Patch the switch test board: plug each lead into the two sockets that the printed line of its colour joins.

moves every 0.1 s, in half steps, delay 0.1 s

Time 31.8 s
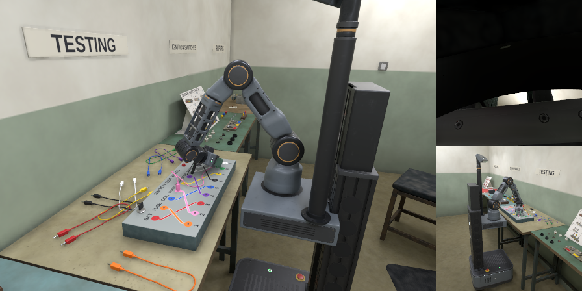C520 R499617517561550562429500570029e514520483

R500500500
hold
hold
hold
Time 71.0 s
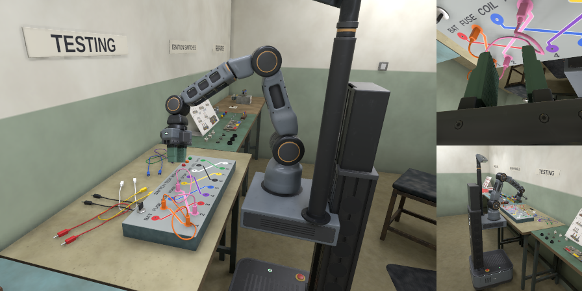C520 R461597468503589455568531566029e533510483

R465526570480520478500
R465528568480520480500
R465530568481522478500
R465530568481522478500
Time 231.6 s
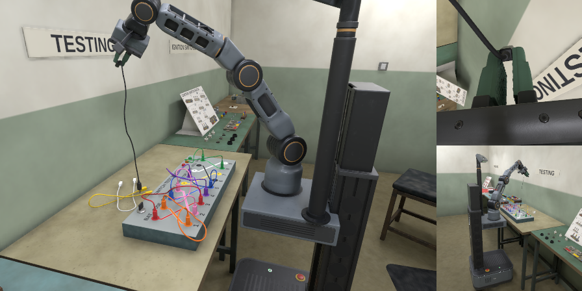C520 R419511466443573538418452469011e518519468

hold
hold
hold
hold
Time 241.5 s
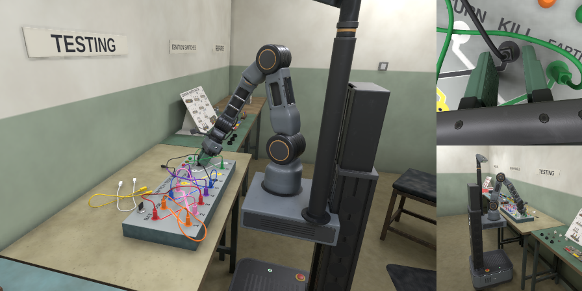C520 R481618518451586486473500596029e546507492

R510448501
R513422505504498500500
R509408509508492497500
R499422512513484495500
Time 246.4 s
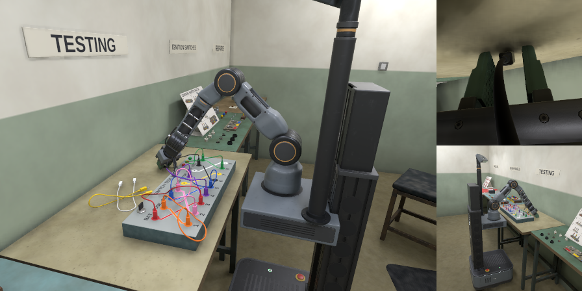C520 R434631536456576547427500432029e508528496

R500500500500500500471
hold
hold
hold
hold
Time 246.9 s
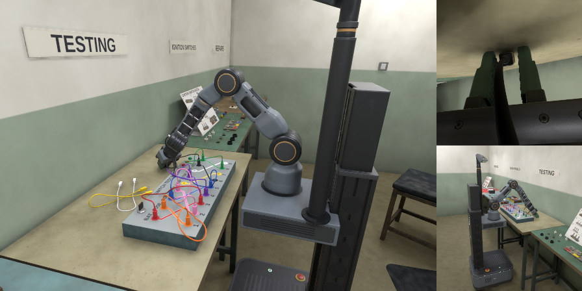C520 R434631536456576547427500432012e508528496

hold
R498494500
R496468502500502500500
R488442503502504502500
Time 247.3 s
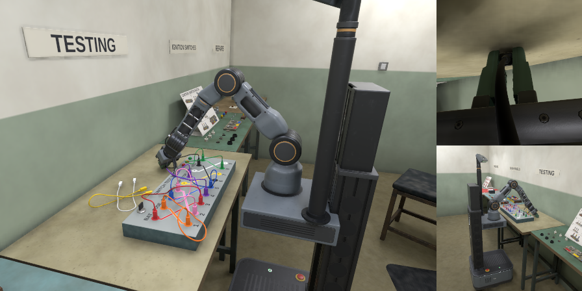C520 R434631536456576547427500432011e509527496

R461438510504512502500
R432456520504520502500
R422506521502520500500
R426546520498518500500
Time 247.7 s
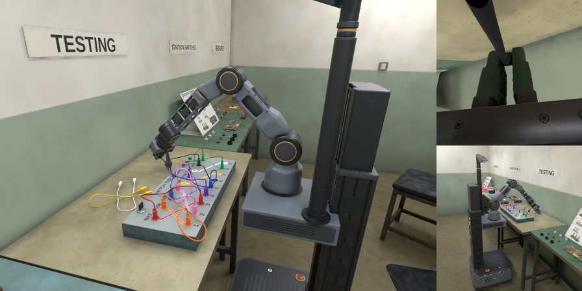C520 R423620539461575554420501440011e505531495

R445558516496512500500
R465548510496508500510
R484526504498504500509
R496508500
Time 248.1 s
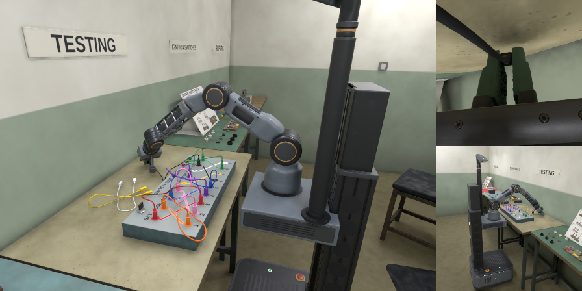C520 R413630542466576555415500447011e497541497

R500500500
hold
hold
R500500500502500500500
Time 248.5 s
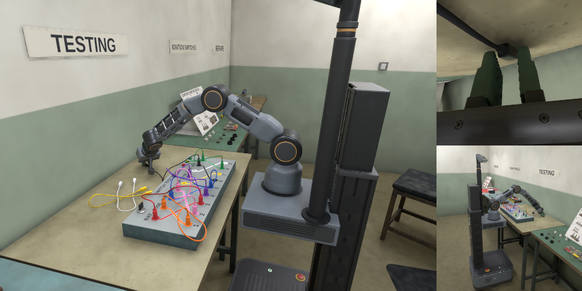C520 R412631542466576555415500447020e496542497

R502498500506500503500
R502494500513500509500
R502494498519500512500
R502496496522500514500
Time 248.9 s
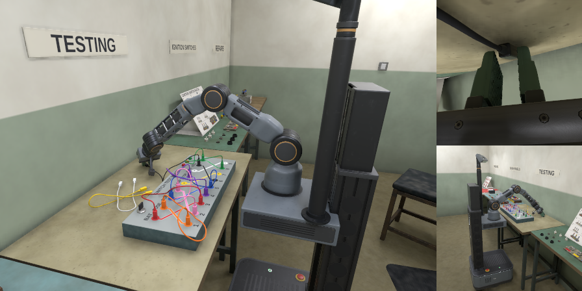C520 R413630542464572559415500447020e497542496

R500498496524500516500
R500498498524500516500
R502502498522500514500
R500504498515500510500
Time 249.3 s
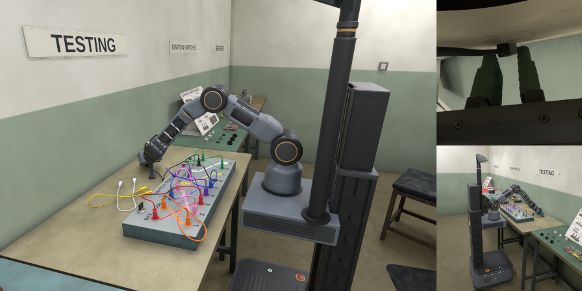C520 R413630541456555571415500447020e495543493

R500504498
hold
hold
hold
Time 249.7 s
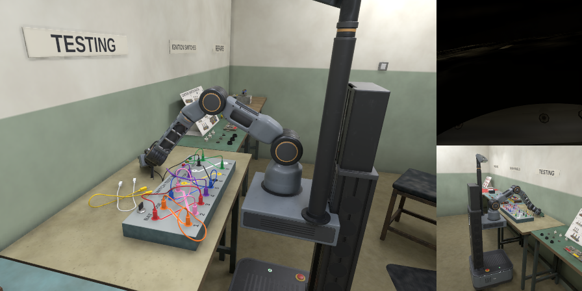C520 R413630541454550574415500447020e494544493

R502500498
R504498496500500500480
hold
R502500500
hold
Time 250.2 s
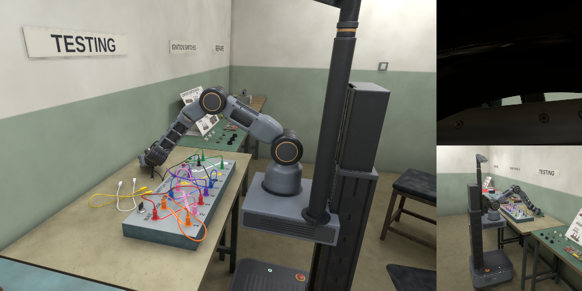C520 R414630540454550574415500447016e495544493

hold
hold
R500496500
R506470497500500498500
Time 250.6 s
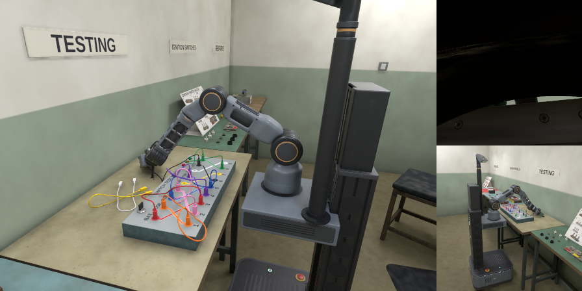C520 R414630540454550574415500447011e495544493

R513440493495498494500
R526422481489496489500
R539420474484496484500
R549428467480494480500
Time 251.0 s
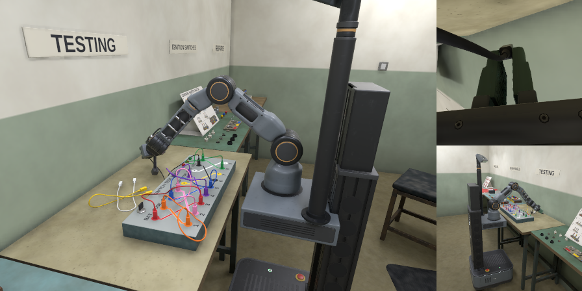C520 R419615537457558569417503445011e505530491

R556440462477492476500
R558454461477492474500
R558464459475492475500
R560468459475492473500
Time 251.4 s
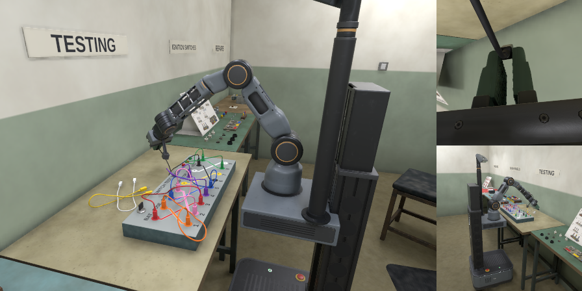C520 R430604529463574557420507440011e516520488

R562470457475492473500
R562470457475492473500
R562472457473490473500
R563470455473490473500
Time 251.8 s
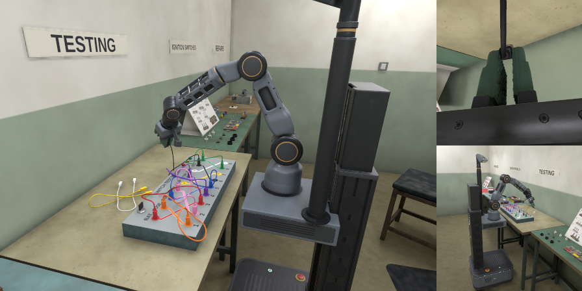C520 R443597520476588540426510433011e527513486

R563472455473492475500
R563476455475492473500
R563482455475490473500
R563488453475490473500
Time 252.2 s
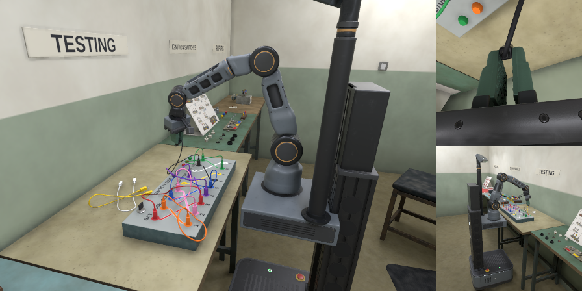C520 R459591509494598519434510426011e538508484

R563494455475492473500
R563498455473492473500
R563500455473492473500
R565506453475492473500
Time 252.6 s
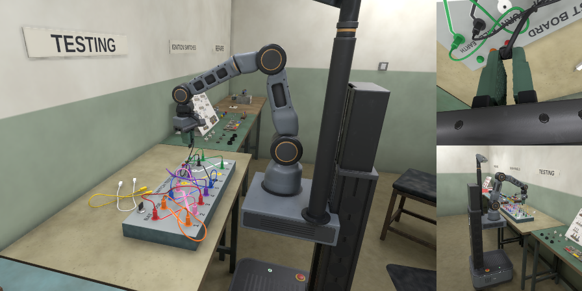C520 R471590501510599502440508421011e542507484

R565512453475492473500
R565528453475492473500
R563548455475492475500
R558568457477492476500
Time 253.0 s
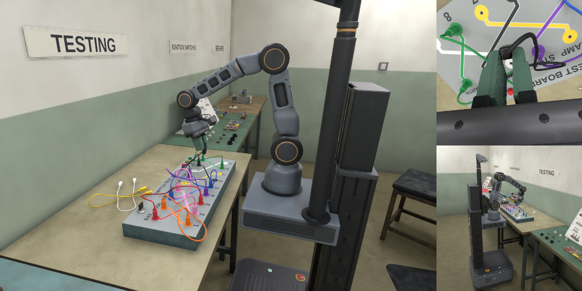C520 R487596489532593484447504415011e543507483

R548578465480492480500
R534568476486494485500
R519552488493498493500
R508530495
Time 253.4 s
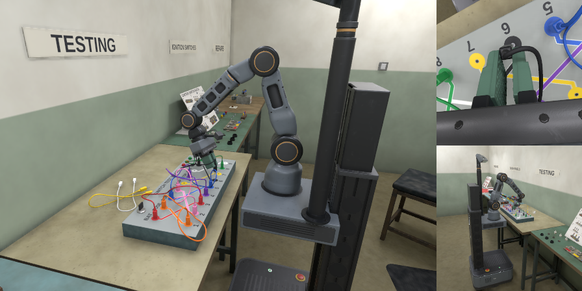C520 R494609484543587476451500413011e537509484

hold
R500500500500500500500
hold
hold
R496502500
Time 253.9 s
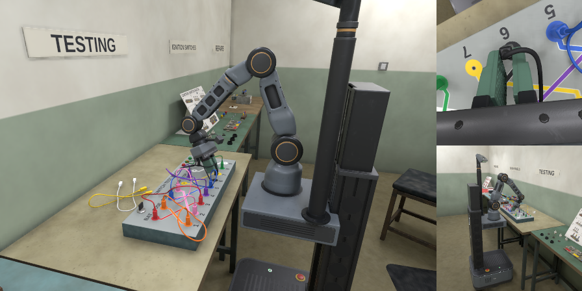C520 R495612483543587475451500413011e534510485

R492504499
R494506499500500498500
R498510500
R500512500
